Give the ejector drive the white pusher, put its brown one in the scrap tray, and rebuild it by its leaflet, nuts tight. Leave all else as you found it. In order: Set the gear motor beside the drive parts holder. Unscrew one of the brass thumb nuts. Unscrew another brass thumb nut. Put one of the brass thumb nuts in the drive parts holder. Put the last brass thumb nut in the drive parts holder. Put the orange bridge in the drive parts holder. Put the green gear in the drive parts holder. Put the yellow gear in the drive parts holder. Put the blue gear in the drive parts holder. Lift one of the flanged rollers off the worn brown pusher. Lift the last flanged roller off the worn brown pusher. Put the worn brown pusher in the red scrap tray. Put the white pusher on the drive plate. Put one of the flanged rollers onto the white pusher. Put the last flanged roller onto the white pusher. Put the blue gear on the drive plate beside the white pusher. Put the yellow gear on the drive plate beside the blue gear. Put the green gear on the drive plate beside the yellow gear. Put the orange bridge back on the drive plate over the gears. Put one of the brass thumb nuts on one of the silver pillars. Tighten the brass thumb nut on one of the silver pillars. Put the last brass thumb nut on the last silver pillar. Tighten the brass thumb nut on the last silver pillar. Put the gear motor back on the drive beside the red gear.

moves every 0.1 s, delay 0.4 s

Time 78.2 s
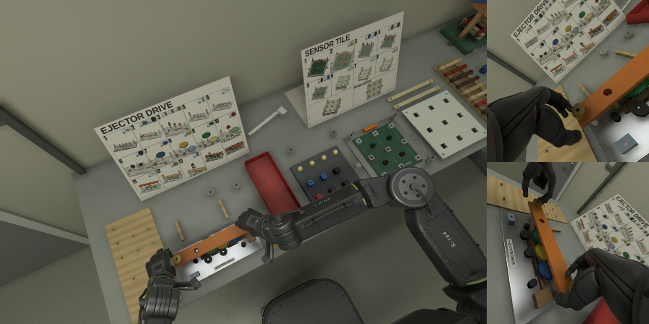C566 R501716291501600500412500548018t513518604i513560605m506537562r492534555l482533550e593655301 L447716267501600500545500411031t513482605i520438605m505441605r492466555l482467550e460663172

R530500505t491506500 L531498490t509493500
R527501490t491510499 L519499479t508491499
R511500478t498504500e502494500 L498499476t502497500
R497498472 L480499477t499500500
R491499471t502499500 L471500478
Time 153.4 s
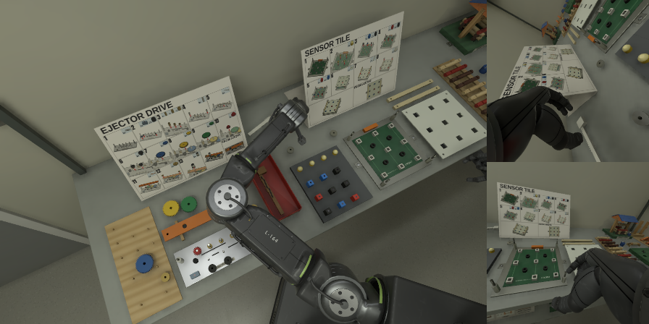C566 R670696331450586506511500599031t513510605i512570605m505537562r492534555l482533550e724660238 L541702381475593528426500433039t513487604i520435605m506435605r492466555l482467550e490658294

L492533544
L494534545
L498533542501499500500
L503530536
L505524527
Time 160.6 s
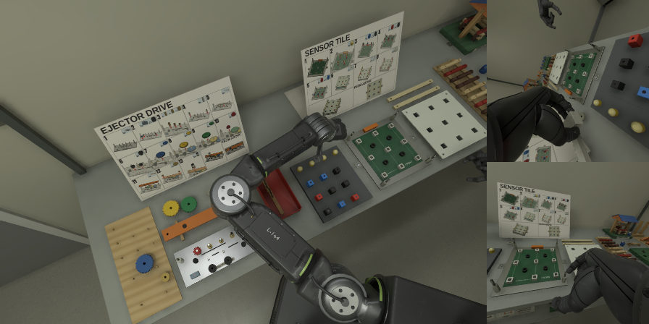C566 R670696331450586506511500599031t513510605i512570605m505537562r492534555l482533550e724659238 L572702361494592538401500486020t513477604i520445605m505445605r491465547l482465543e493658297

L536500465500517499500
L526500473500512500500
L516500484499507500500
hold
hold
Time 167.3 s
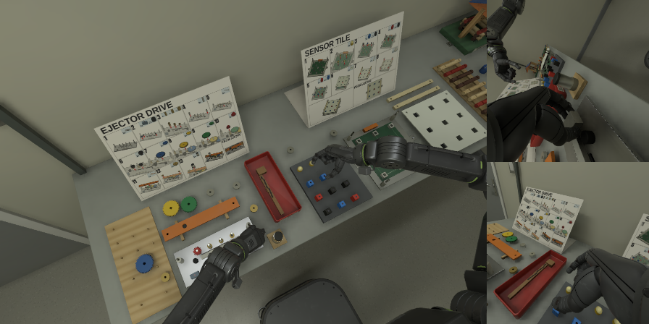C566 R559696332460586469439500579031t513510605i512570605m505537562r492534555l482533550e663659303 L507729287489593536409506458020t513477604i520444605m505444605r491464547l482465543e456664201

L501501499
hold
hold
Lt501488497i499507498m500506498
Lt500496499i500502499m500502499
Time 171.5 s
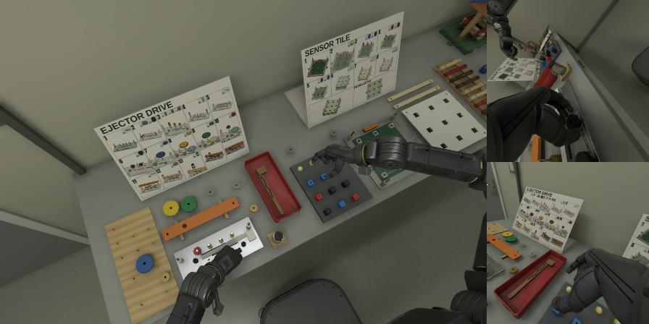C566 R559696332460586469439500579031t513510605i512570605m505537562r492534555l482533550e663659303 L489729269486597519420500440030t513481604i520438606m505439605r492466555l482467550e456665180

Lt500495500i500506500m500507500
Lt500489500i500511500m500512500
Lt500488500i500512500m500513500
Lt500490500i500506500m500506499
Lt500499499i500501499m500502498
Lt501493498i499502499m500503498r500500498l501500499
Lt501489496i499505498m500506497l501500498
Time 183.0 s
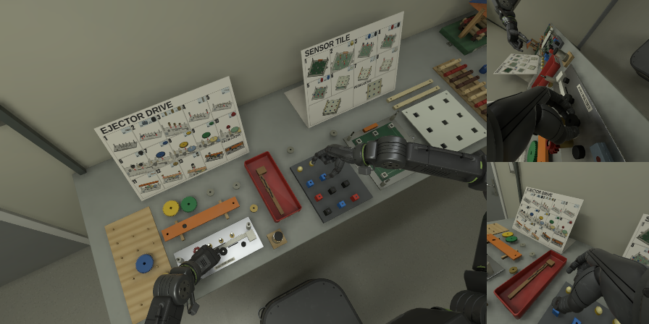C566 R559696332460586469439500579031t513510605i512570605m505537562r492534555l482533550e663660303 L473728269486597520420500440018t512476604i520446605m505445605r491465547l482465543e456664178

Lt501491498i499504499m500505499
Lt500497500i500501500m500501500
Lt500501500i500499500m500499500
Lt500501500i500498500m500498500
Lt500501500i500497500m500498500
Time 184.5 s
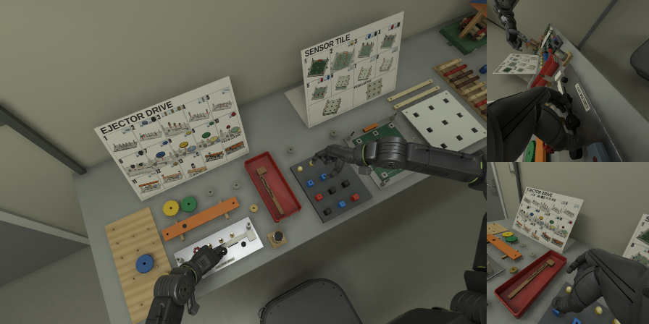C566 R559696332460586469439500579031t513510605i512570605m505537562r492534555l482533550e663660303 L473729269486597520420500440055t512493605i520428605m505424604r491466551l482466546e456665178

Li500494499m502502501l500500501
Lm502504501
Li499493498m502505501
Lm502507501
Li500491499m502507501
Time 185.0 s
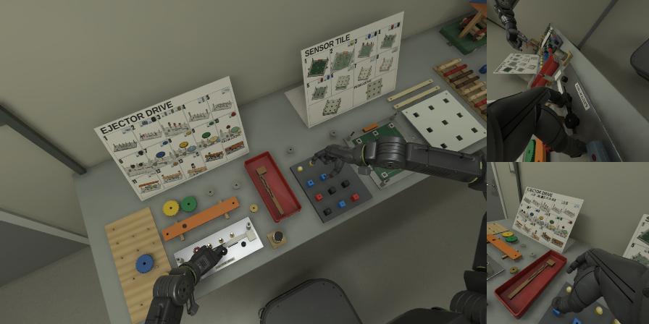C566 R559696332460587469439500579031t513510605i512570605m505537562r492534555l482533550e663660303 L473729269486597520420500440067t512499604i520425606m504413604r491466555l482467550e456665178

L502497500m502507501
L502487500i500490499m502507500
L501475500
L495462500500498500500i500491498m500502500
L487457500499495499500m499499500
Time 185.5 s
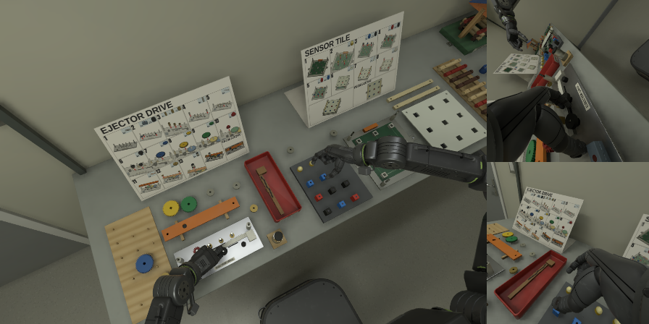C566 R559696332460586469439500579031t513510605i512570605m505537562r492534555l482533550e663660303 L473729269486597520420501440064t512499604i519426605m505418605r491466555l482467550e456665178

L474467498498489497500i500503500
L462480498497484495500i500506501m499499500
L453491497496480494500i500506501
L448495497496478494500
L446497496496477494500
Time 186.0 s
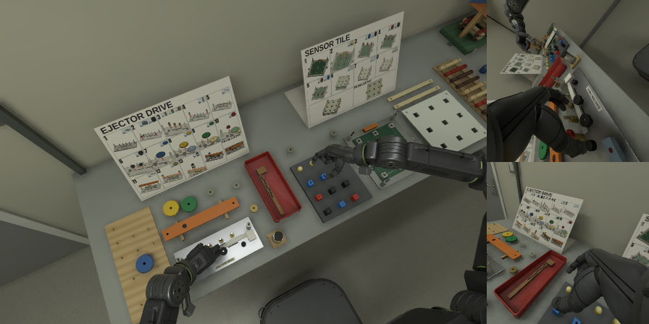C566 R559696332460586469439500579031t513510605i512570605m505537562r492534555l482533550e663660303 L470717269486597518423501436066t512499604i520417604m506423605r491466555l482467550e457663175

L445497496496477494500e499496508
L444497496495477494500
L445497496495477494500
L448498496495477494500
L454502497496478494500
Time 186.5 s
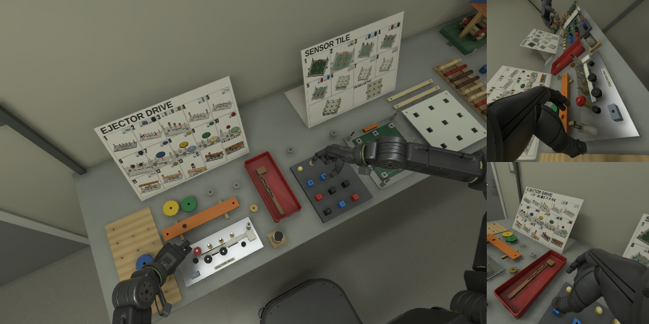C566 R559696332460586469439500579031t513510605i512570605m505537562r492534555l482533550e663660303 L451714268490599510442503418064t512499604i520422605m505423605r491466555l482467550e457663174

L461512497497483496500
L470522498498489498500
L481527498
L491525499
L497516499500499501500
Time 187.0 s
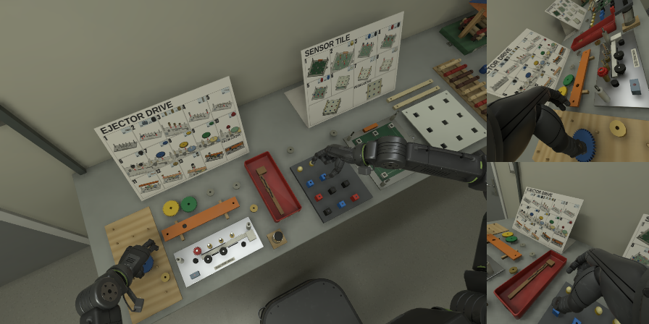C566 R559696332460586469439500579031t513510605i512570605m505537562r492534555l482533550e663659303 L430714267499600501470501405064t512499604i520422605m505423605r491466555l482467550e456662179

hold
L501502499
hold
hold
L501501499
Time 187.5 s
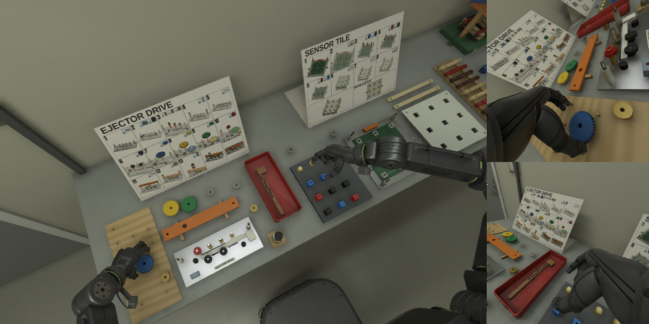C566 R559696332460586469439500579031t513510605i512570605m505537562r492534555l482533550e663659303 L424723266500600500477500403064t512499604i520422605m505423605r491466555l482467550e456664184

L501507499
L502514499
L502517499e499503505
L502515499e499503505
L501509499e499501505
Le500501502
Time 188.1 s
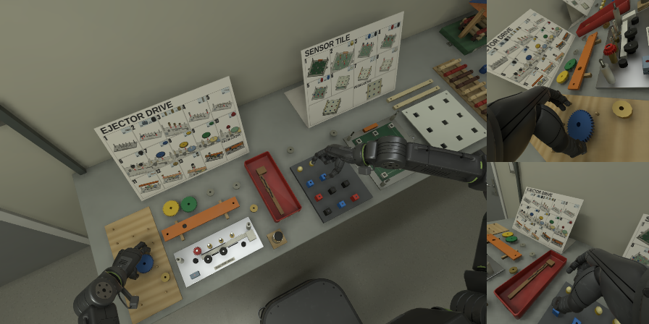C566 R559696332460586469439500579031t513510605i512570605m505537562r492534555l482533550e663659303 L424725266500600500477500403064t512499604i520422605m505423605r491466555l482467550e456665184

hold
hold
L501499500
hold
Lt501493500i500507500m500506500
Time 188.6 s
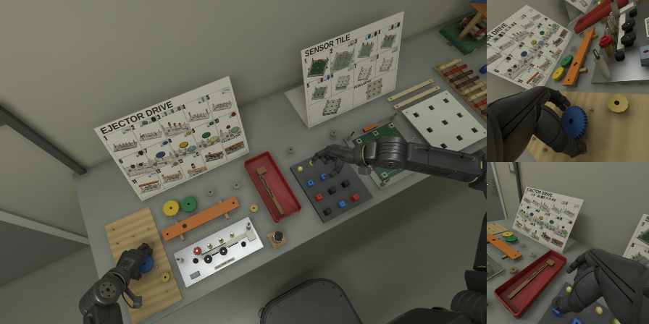C566 R559696332460586469439500579031t513510605i512570605m505537562r492534555l482533550e663659303 L424730266500600500477500403064t512499604i520422605m505423605r491466555l482467550e455666184

Lt501488500i500513500m500511500
Lt500487500i500513500m500512500
Lt500497500i500502500m500501500
Lt500491499i500502500m500501499r500500499l500500499
Lt501485499i500505500m500504499r500500498l501500498
L501493499t501485499i499507500m500506499
L501482499t501485498i499510499m500509498r500500498l501500498
L504467500r500500498l501500498
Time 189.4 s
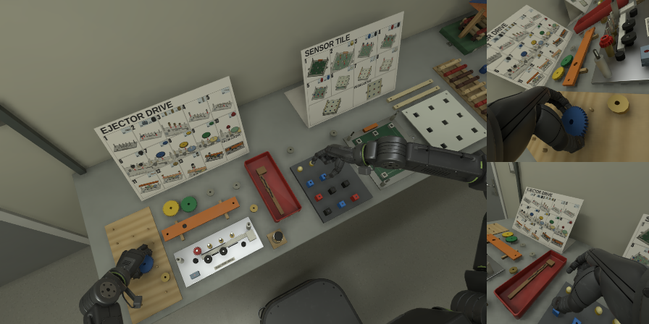C566 R559696332460586469439500579031t513510605i512570605m505537562r492534555l482533550e663659303 L424730266500600500477500403048t512492604i520432605m505431606r491466555l482467550e455666185

L508454501500500499500r500500498
L520453506t502484498m500508499r500500498l500500498
L537465512e502488492
L553479518m500507499r500500498l500500498e501490495
L563490521500500500500e501492497
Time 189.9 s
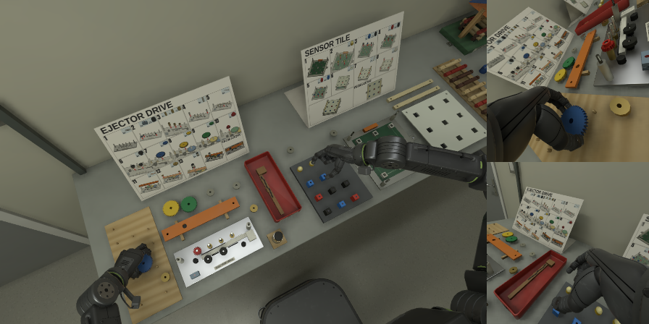C566 R559696332460586469439500579031t513510605i512570605m505537562r492534555l482533550e663659303 L424725266500600500477500403046t512490604i520431605m505431605r491466552l483467547e456665183

L566495521e500495502
L568497521r500499498l500499499e500493506
L568497522
L568497522
L567497522
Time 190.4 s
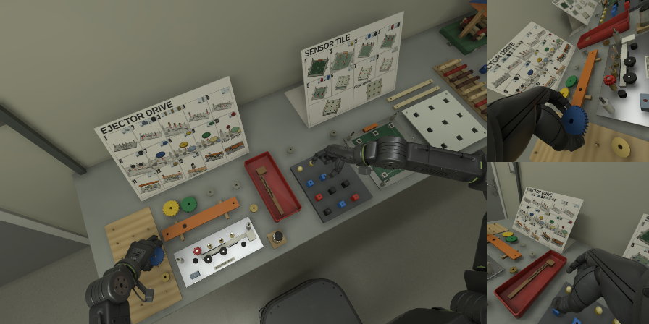C566 R559696332460586469439500579031t513510605i512570605m505537562r492534555l482533550e663659303 L438713271500600500478500403046t513490604i520432605m505432605r492466550l482467545e456660180

L567497522r500499499l500499499
L566498521e501487532
L564500520e503485536
L553503517e504486534
L538508512e503493527
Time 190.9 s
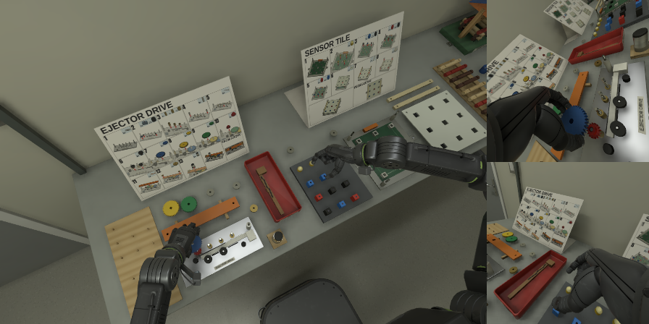C566 R559696332460586469439500579031t513510605i512570605m505537562r492534555l482533550e663660303 L465712280500600500478500403046t513490604i520432605m505432605r492465548l482466544e456657184

L522510506
L511510502
L504507500
L501505499
L500504499
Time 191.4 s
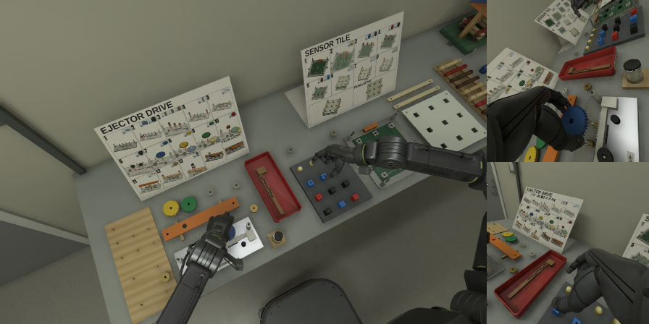C566 R559696332460586469439500579031t513510605i512570605m505537562r492534555l482533550e663660303 L489712288500600500478500403046t513490604i520432605m505432605r492464547l482465543e457652197

L500502499
hold
hold
hold
hold
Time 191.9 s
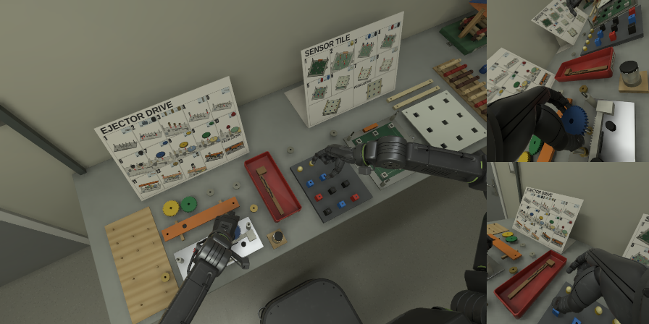C566 R559696332460586469439500579031t513510605i512570605m505537562r492534555l482533550e663659303 L491716289500600500477500403046t513490604i520432605m505432605r492464547l482465543e457653199

hold
L500499499
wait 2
L500500499
L499502498
L499504498
L499506498
L500507499
L501507499
L501507499
L501507499
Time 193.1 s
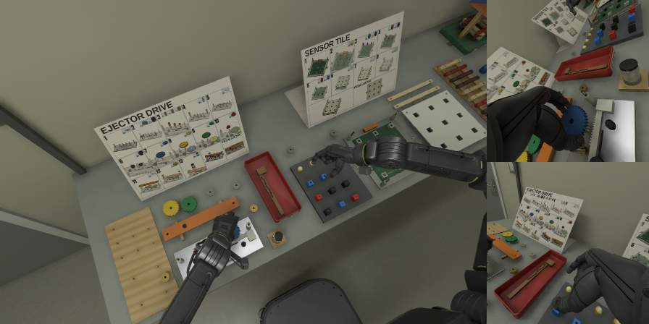C566 R559696332460586469439500579031t513510605i512570605m505537562r492534555l482533550e663659303 L491717288500600500477500403046t513490604i520432605m505432605r492464547l482465543e457653199

L500507499t500484498
L500507499
L500507499
L501507499
L500508499
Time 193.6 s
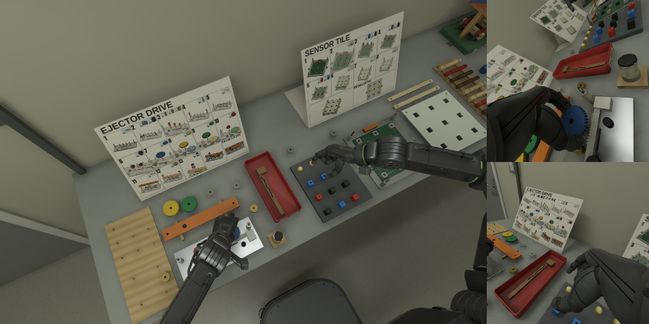C566 R559696332460586469439500579031t513510605i512570605m505537562r492534555l482533550e663659303 L491720288500600500477500403046t513490604i520432605m505432605r492464547l482465543e457655199

L500507499
L500507499
L500507499
L500507499
L500507499
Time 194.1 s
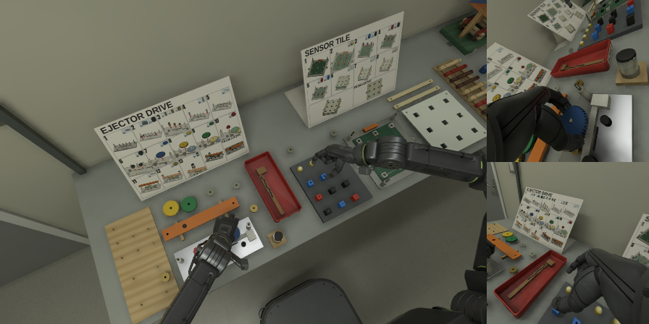C566 R559696332460586469439500579031t513510605i512570605m505537562r492534555l482533550e663659303 L491723288500600500477500403046t513490604i520432605m505432605r492464547l482465543e457656200

L500507499
L500507499
L500506499
L500504499
hold
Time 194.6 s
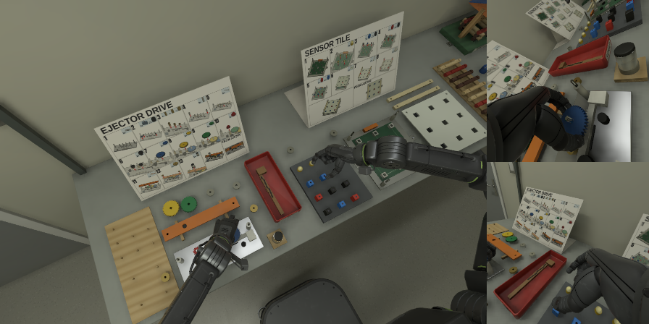C566 R559696332460586469439500579031t513510605i512570605m505537562r492534555l482533550e663659303 L491726288500600500477500403046t513490604i520432605m505432605r492464547l482465543e457657201

hold
hold
Lt500490499i499505500m500504500
Lt500498500i500501500m500501500
Lt500501500i500499500m500499500
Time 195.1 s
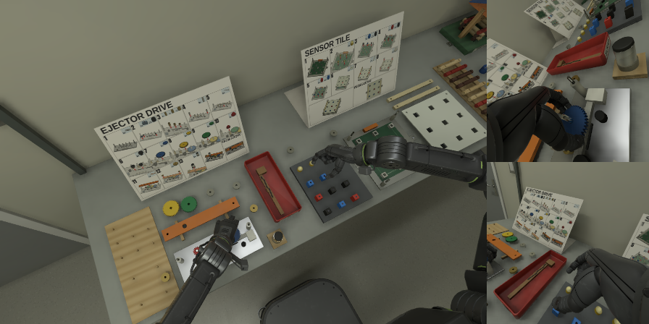C566 R559696332460586469439500579031t513510605i512570605m505537562r492534555l482533550e663659303 L491728288500600500477500403046t513490604i520431605m505431605r492464547l482465543e457658201

Lt500502500i500499500m500499500
Lt500502500i500498500m500498500
Lt500502500i500497500m500497500
Lt500507500i500493500m500493500r500500501l500500501
Lt500506500r500503503l501502503
Lr500502505l500502504
Li500499500r500501503l500501502
L501495499r500500502l500500501
L501484499r500500502l500500501e501491499
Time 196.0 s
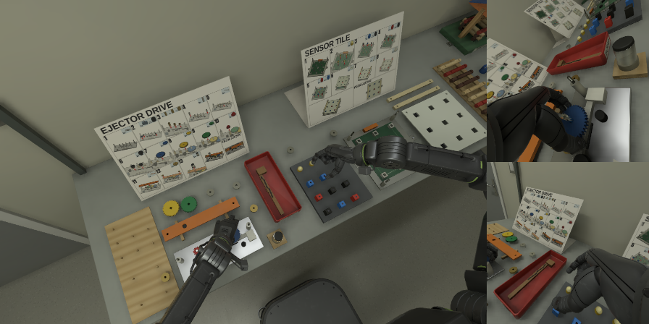C566 R559696332460586469439500579031t513510605i512570605m505537562r492534555l482533550e663659303 L491728288500600500477500403059t513496605i520425605m506425605r492464548l482465543e457658201

L497471501r500501502
L486461505r500500502l500500501
L473461510r500499503l501500503
L457472517r500499502
L445484522l500500501
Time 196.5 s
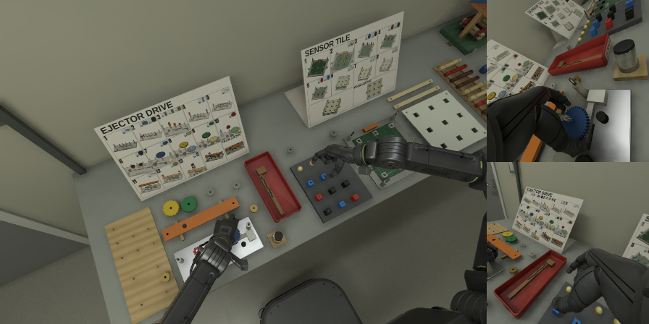C566 R559696332460586469439500579031t513510605i512570605m505537562r492534555l482533550e663659303 L491724288500600500477500403064t513499604i520423605m506423605r492467553l482467547e457656201

L438493525l500500501
L435497526
L435498525
L435498525e506512532
L435498525e509513540
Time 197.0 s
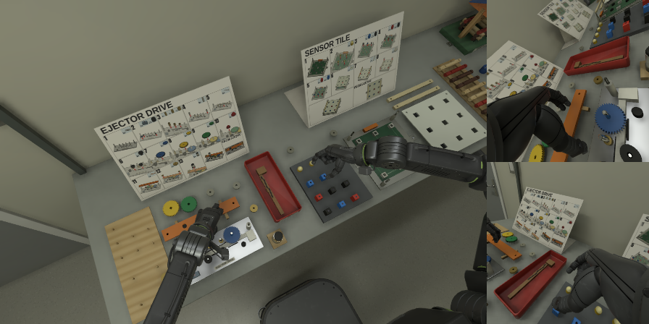C566 R559696332460586469439500579031t513510605i512570605m505537562r492534555l482533550e663659303 L474714296501600500477500403064t513499604i520423605m506423605r492466555l482467550e457655201

L440504524e513516542
L452518520e514522542
L467530513
L481533507
L492527502
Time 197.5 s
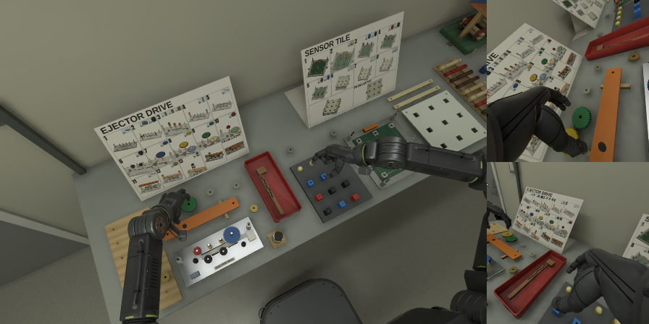C566 R559696332460587470439500579031t513510605i512570605m505537562r492534555l482533550e663659303 L450713306501600499477500403064t513499604i520423605m506423605r492466555l482467550e459659210

hold
L500507499
hold
hold
L501500499
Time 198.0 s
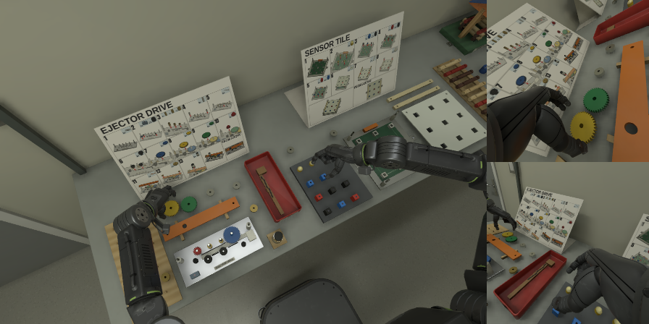C566 R559696332460586469439500579031t513510605i512570605m505537562r492534555l482533550e663659303 L439723311501600500477500403064t513499604i520423605m506423605r492466555l482467550e463667222

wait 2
L502507499500499501500
L503515499
L503519499
L502517499
L501510499
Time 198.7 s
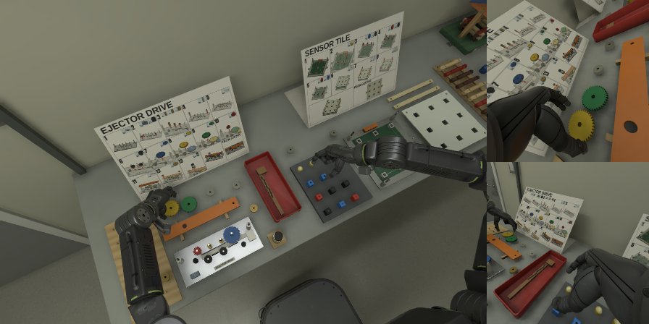C566 R559696332460586469439500579031t513510605i512570605m505537562r492534555l482533550e663659303 L439725311500600500477500403064t513499604i520423605m506423605r492466555l482467550e463668223

hold
hold
hold
Lt500497500i500503500m500503500
Lt500491500i500508500m500508500
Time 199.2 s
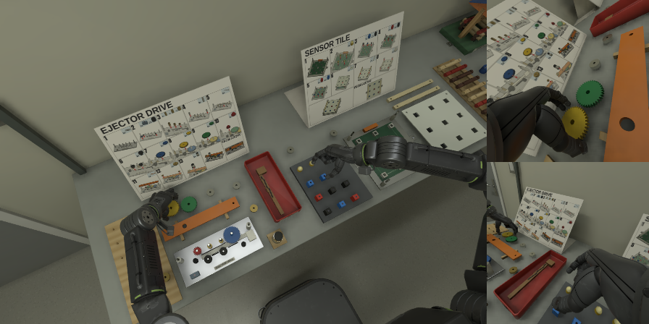C566 R559696332460586469439500579031t513510605i512570605m505537562r492534555l482533550e663659303 L439731311500600500478500402064t513499604i520423605m506423605r492466555l482467550e464671223

Lt500488500i500512500m500512500
Lt500488500i500511500m500511500
Lt500496500i500501500m500501500l500500499
Lt500490499i499502500m500502499r500500498l500500498
Lt501484498i499504499m500504498
Li499506499m500506498r500500497l501500498
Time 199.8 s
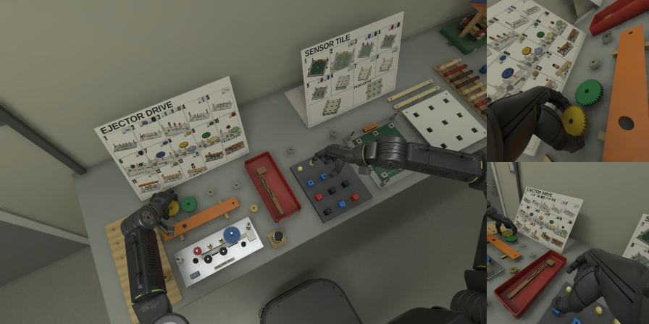C566 R559696332460586469439500579031t513510605i512570605m505537562r492534555l482533550e663659303 L439731311500600500478500402048t513492605i520431605m506431605r492466555l482467550e464671223

L501497499t501485498i499509499m500509498l501500498
L501487498t501485498i499510499r500500498
L502475498r500500498l500500498
Re498501501 L507461495r500500498l500500498e495477490
L515453491e492471481
L530461482r500500498l500500498e488471469
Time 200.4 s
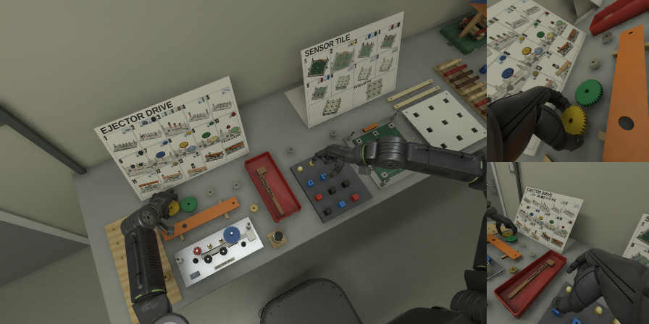C566 R559696332460586469439500579031t513510605i512570605m505537562r492534555l482533550e663659303 L439731311500600500478500402047t513490604i520431605m506430605r492466553l483467548e464671223

L544475473e487475460
L555488466e488480456
L561494463r499499498l500499499e491484457
L563497463e494487461
L563498463e496491465
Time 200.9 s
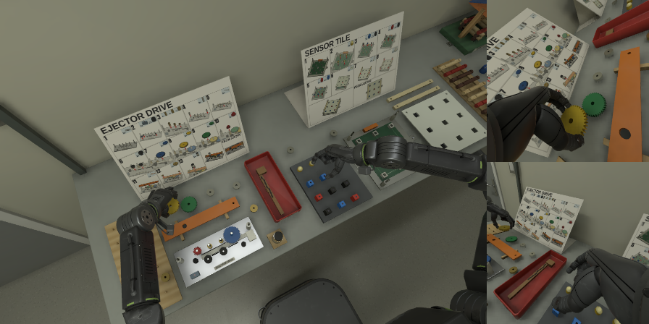C566 R559696332460586469439500579031t513510605i512570605m505537562r492534555l482533550e663660303 L444717307499600500478500402046t513490604i520431605m506431605r492466550l482467545e460660213

L561498464e498492471
L556498467
L545499473
L532501481
L519503489
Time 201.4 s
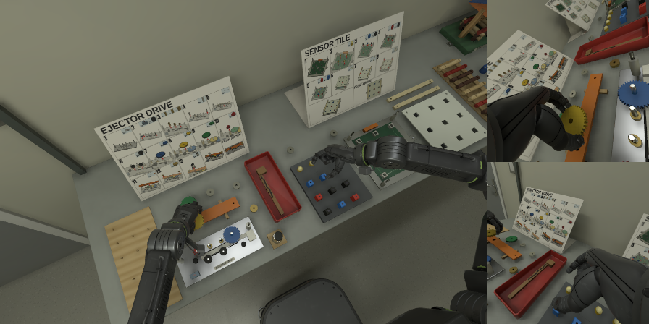C566 R559696332460586469439500579031t513510605i512570605m505537562r492534555l482533550e663660303 L465715295498600500479500402046t513490604i520431605m506431605r491465548l482466543e457655199

L509505494
L504505497
L501504499
L501502499
hold
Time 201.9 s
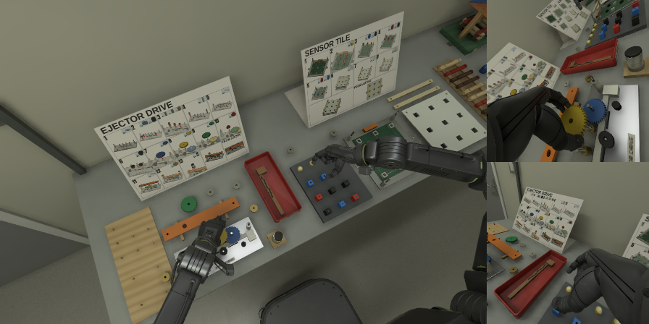C566 R559696332460586469439500579031t513510605i512570605m505537562r492534555l482533550e663660303 L482715284499600500478500402046t513490604i520431605m506431605r491465548l482466543e456654192

hold
hold
L500500499
L500502499
L499504499
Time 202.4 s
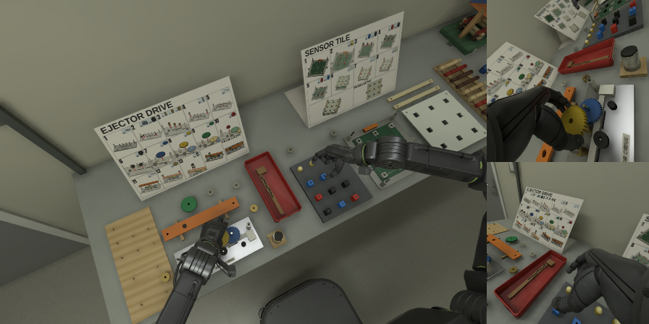C566 R559696332460586469439500579031t513510605i512570605m505537562r492534555l482533550e663660303 L483716284500600500478500402046t513490604i520431605m506431605r491465548l482466543e456655192

L500506499
L500507499
L501507499
L501507499
L501507499
L500507499
L500507499
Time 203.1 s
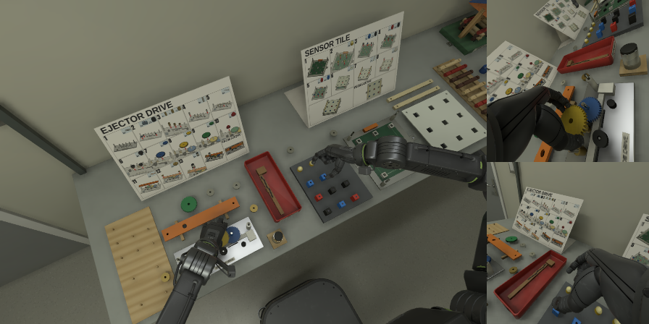C566 R559696332460586469439500579031t513510605i512570605m505537562r492534555l482533550e663660303 L482718284500600500478500402046t513490604i520431605m506431605r491465548l482466543e456656192

L500507499
L501507499
L501507499
L501507499
L501507499
